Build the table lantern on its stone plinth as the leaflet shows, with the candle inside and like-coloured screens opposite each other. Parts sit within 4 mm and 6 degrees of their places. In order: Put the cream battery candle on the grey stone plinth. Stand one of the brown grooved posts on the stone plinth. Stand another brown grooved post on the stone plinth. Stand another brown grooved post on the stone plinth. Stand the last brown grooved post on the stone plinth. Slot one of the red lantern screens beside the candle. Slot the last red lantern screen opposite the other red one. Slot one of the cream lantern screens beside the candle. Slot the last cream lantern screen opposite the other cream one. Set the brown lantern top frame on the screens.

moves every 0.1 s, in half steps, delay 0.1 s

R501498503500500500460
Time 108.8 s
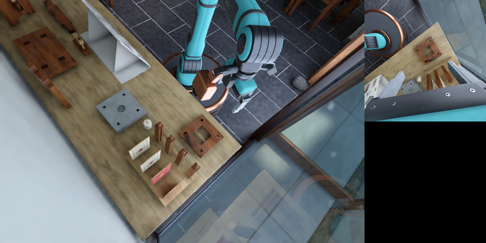C565 R559641340500600500535500406110

R495498513499500502460
R485496529498500506460
R470496553495500513477
R452494578493500519500
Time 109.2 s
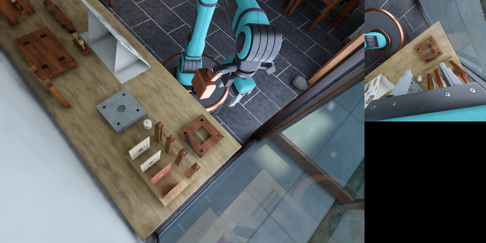C565 R557641342499600500535500406066

R440494599491500524500
R431494611490500526500
R427494616490500528500
R424494619490500528500
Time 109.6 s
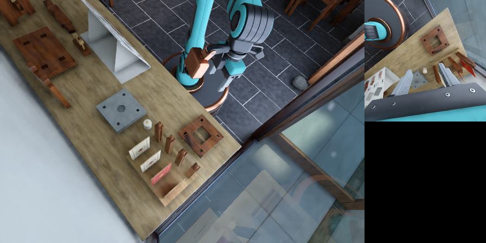C565 R548641357487599495535500406066

R424492619490500528500
R426492622489500530500
R426492620489500530500
R426492620489500530500
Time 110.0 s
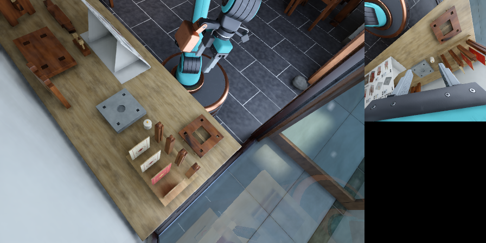C565 R537640373474596490535500406066

R426490622490500528500
R426490620490500528500
R430492615490500528500
R437492603492500527500
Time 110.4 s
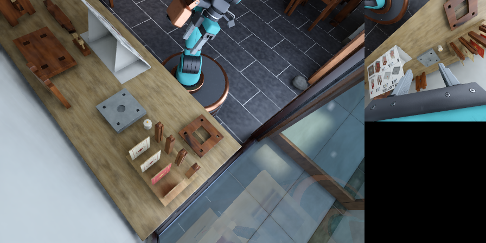C565 R525639391460590484535499406066

R448494585494500523500
R461494567496500518500
R475496544496500511500
R487496525
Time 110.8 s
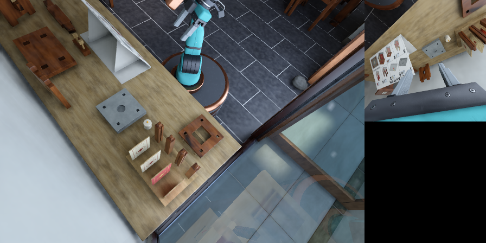C565 R515638407448583480535500406066

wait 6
R503498499
hold
R504498499
hold
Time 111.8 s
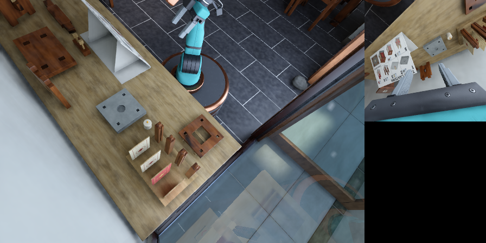C565 R514638409446582480535500406066

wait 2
E499503
E492521
E480552
E467585
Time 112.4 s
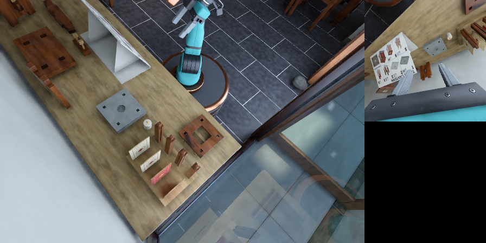C565 R514638409446582480535500406066

E458607
E456611
E463595
E475562
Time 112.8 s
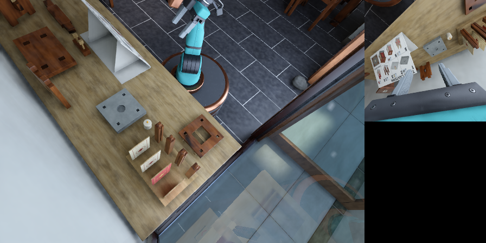C565 R514638409446582480535500406066

hold
hold
hold
hold
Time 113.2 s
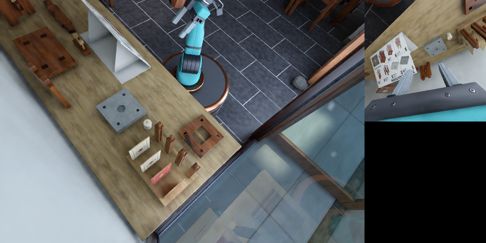C565 R514638409446582480535500406066

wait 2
R497516485500498500500
R490534471500496500500
R482560449500488500500
R476578433500478502500
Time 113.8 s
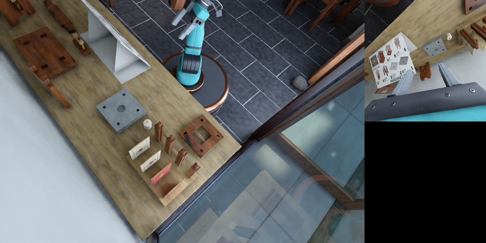C565 R514640408447582479536500407066

R471594421500470502500
R468602415499464502500
R468606413499460502500
R468608412499460502500
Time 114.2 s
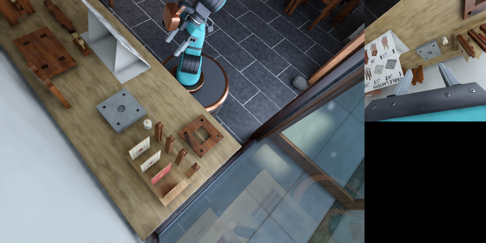C565 R510651398449582474546500411066

R468608411497458501500
R468606411497458501500
R467606411497458501500
R468606413497460501500
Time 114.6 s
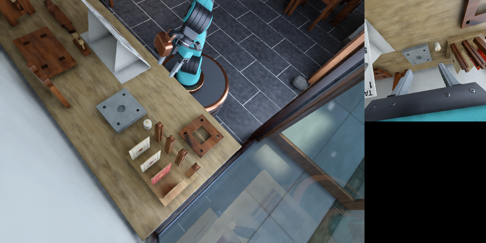C565 R504671382456582462566500425066

R467608412497460500500
R468608412497460500500
R468608412499458501500
R469604415499460501500
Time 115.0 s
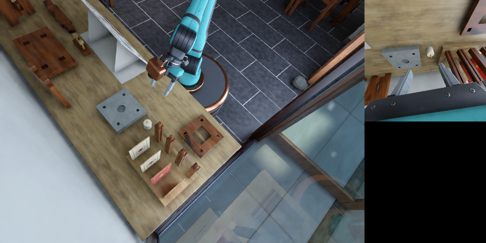C565 R499688368466581453581500441066

R472596423499468501500
R476582435497476500500
R482562451
R488544467
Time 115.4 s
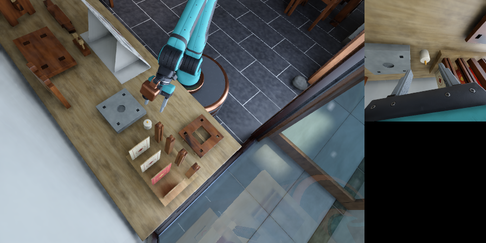C565 R495702357474581448590500456066

R494524483
hold
hold
R501500502
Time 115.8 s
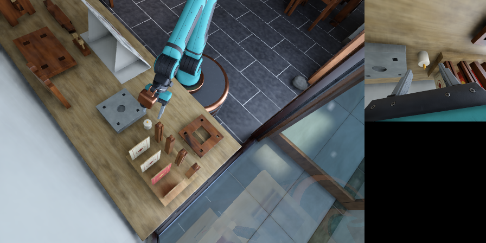C565 R492709351477581446592500460066

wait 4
R499496503
R500496504
hold
hold
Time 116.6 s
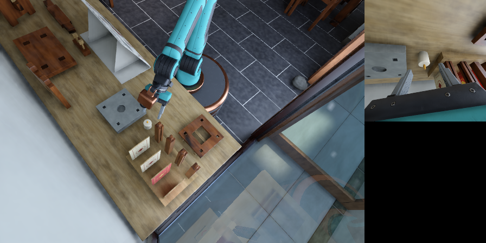C565 R492709351477581446592500460066

hold
R497510495
R491522487
R487540475
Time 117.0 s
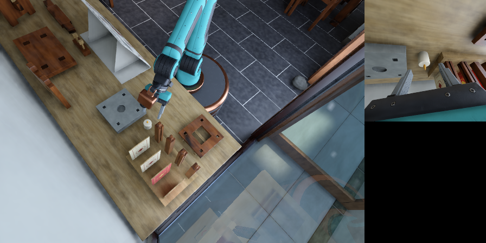C565 R492710351477581446592500460066

R482552469
R481554467
R482552469
R487540475
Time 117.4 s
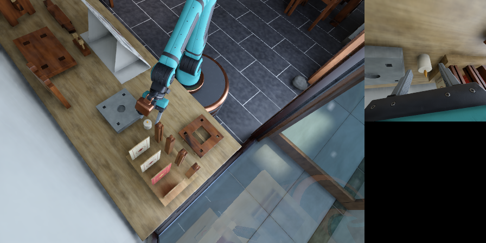C565 R489718346477581446592499460066

R491530482
R495516492
hold
hold
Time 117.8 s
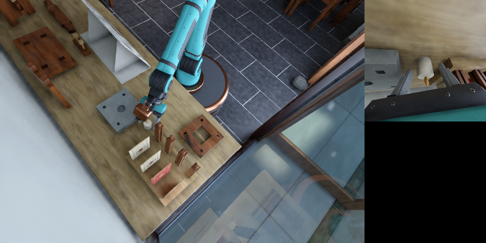C565 R488723343477581446592500460066

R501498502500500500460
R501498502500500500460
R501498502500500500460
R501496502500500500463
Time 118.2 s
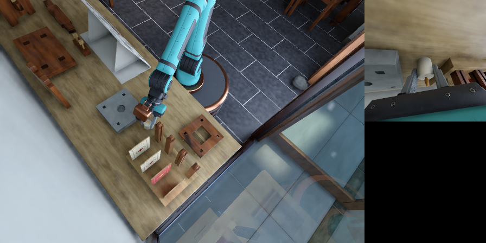C565 R487723343477581446592500460037

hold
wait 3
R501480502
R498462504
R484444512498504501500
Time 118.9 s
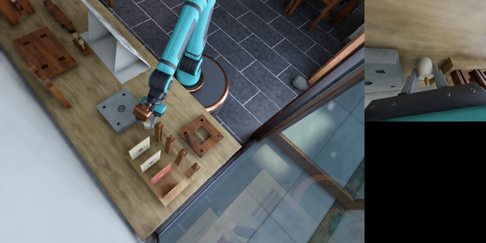C565 R487723343477581446592500460036

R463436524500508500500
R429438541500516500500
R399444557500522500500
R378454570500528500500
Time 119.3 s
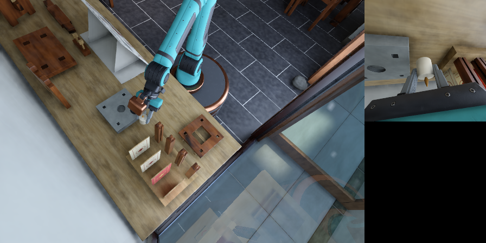C565 R483714346475581447590499457038

R371470575501528502500
R379488570501526502500
R396506560501522502500
R430522542501516501500
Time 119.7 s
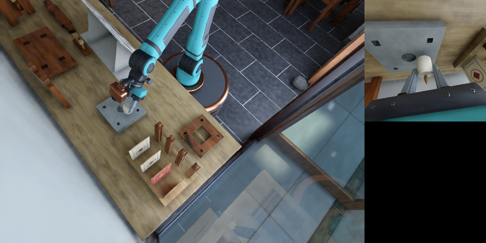C565 R461709357468581451583499444037

R461528526
R485524513
hold
hold
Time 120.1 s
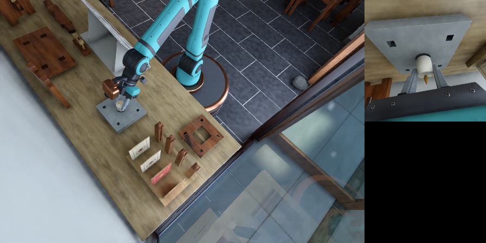C565 R454713361465581454579500439037

hold
hold
R501498501
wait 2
R501500501
R501506501
R501512501
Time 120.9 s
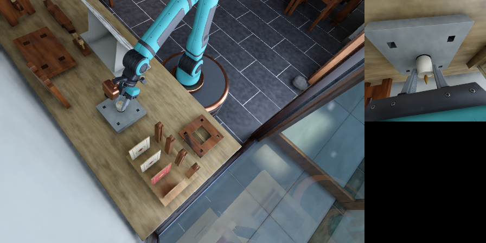C565 R454714362465581454579500439037

R501516501
R501516501
R501512501
R501508501
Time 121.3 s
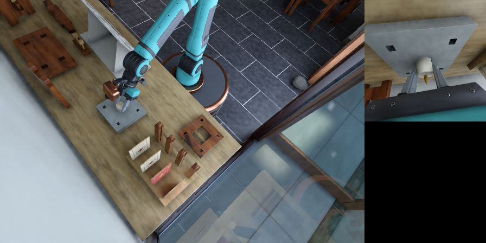C565 R454716361465581454579500439037

R501506501
hold
hold
R501504501501500499530
R501500501
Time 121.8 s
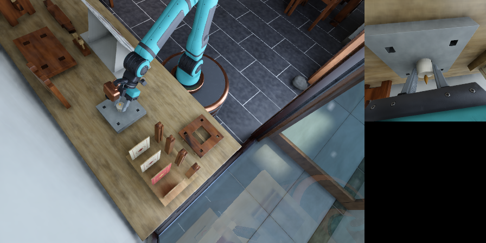C565 R454717361464581453579500439037

R501496501
hold
hold
hold
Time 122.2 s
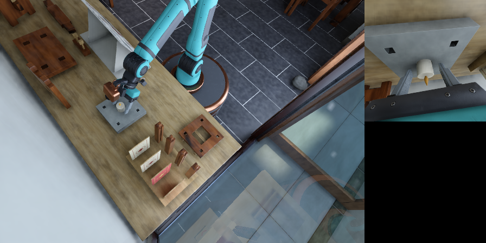C565 R454717362465581454579500439067

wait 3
R504480504
R506462508
R510434512
R516414512500500500484
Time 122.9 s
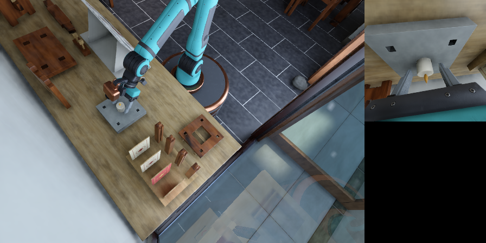C565 R455716362465582454579500439067

R530398504500502500500
R546390492499504501500
R564392476500508500500
R577396465500510500500
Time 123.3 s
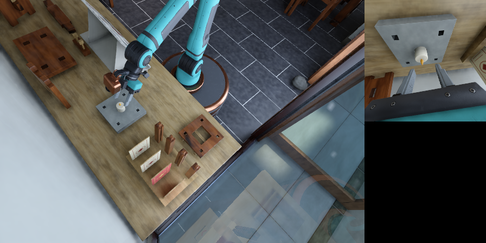C565 R458701362464581454579500438051

R587404455500510500500
R595412448500510500500
R599420443497510500500
R604426439497510500500
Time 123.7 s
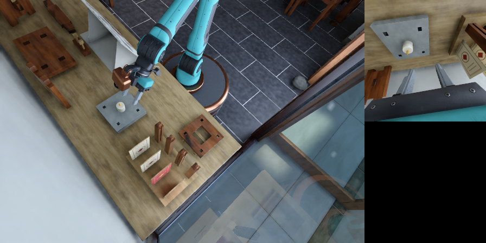C565 R471686356462581456575500434051

R607436435497512500500
R610446432500512500500
R611456427500510500500
R608470423500510500500
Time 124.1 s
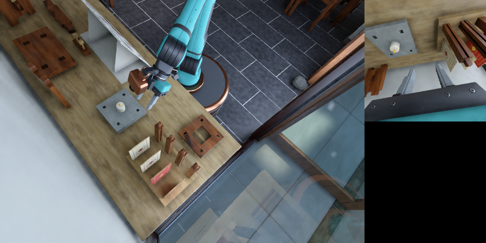C565 R485676347459581458572500430051

R598484427498508499500
R582500435498506499500
R552510451
R526516467
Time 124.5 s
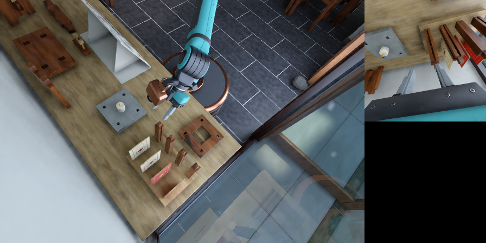C565 R503672334456581461567500426051

R509514482
hold
hold
hold
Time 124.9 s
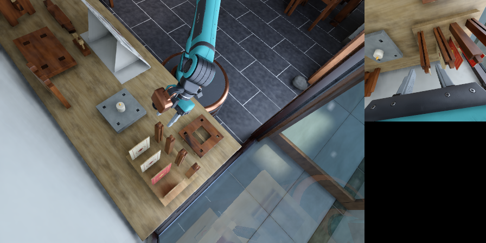C565 R506675330456581461567500426051

hold
R493512496
R486526488
R477542480
R475548476
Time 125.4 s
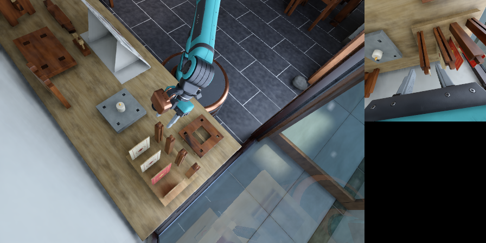C565 R506676329457581460567500426051

R477544480
R483532486
R490518493
R495508497
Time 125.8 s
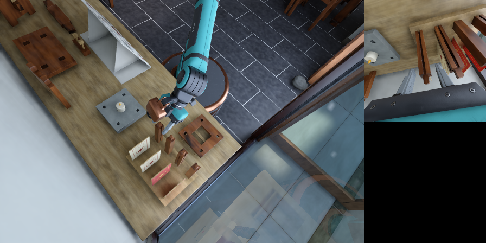C565 R501684325457581460567500426051

hold
R499498502500500500460
R501498503500500500460
R501496503500500500460
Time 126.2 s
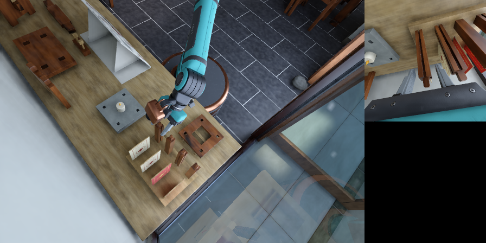C565 R501685324457581460567500426043

R501496503500500500474
hold
hold
hold
R503498502
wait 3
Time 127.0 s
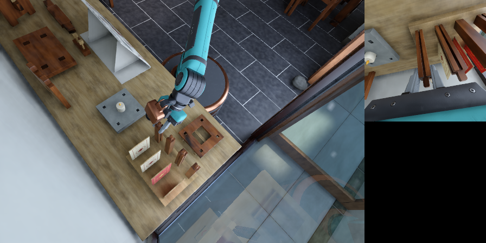C565 R501685324457581461567500426026

R501480503
R501462503
R494444506
R484436513
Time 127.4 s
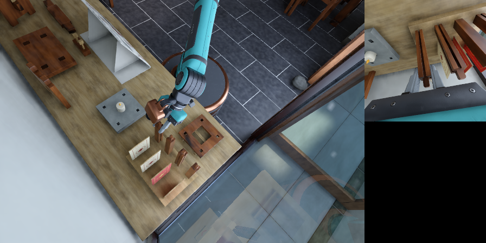C565 R501683324457581461567500426026

R458436528
R428436544
R402442558
R386450568
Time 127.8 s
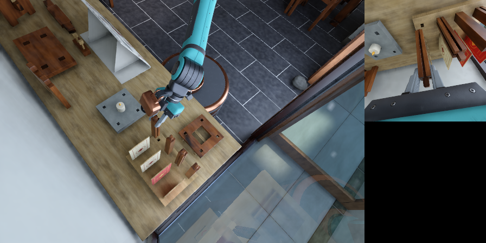C565 R495674327457581461567500426026

R378460573499500502500
R374472575
R371482575
R371490578501498503500
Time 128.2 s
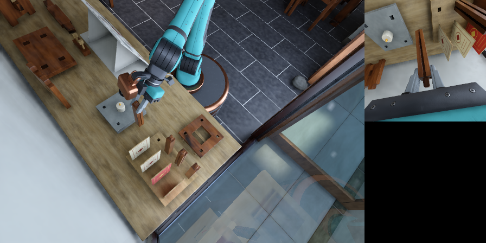C565 R477668338457581460568499426026

R371498578
R371506578
R372518575
R376526573
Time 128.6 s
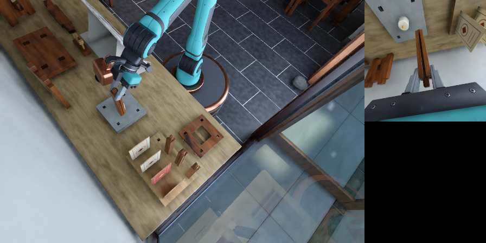C565 R456667349457581460568500427026

R390536566500500500500
R411542556
R441544540
R468540522
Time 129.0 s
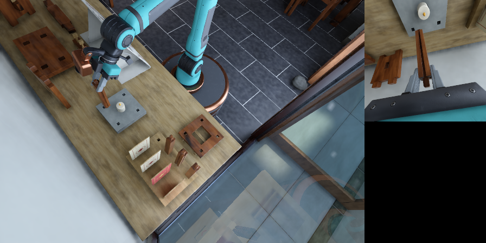C565 R438672359458581459569499427026

R488526511
hold
hold
hold
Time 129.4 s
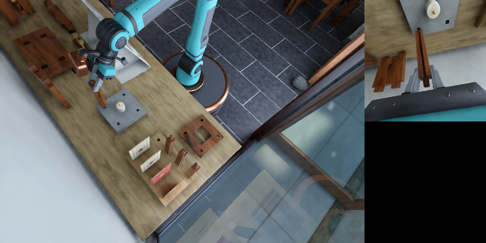C565 R434678362457581460568500427026

hold
R502500501
R501504503
R501510503
R501516503
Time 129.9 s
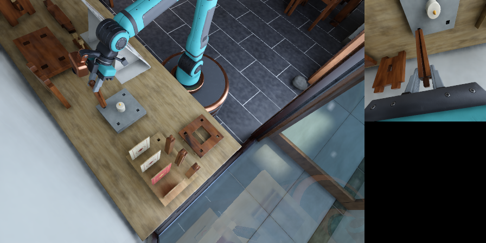C565 R434678362457581460568500427026

R502522501
R502524501
R503522502
R502516504
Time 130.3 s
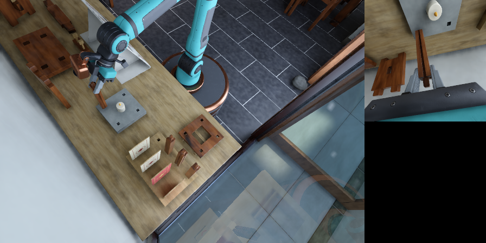C565 R434681362457581460568500427026

R502508504
hold
hold
R502500501500500500525
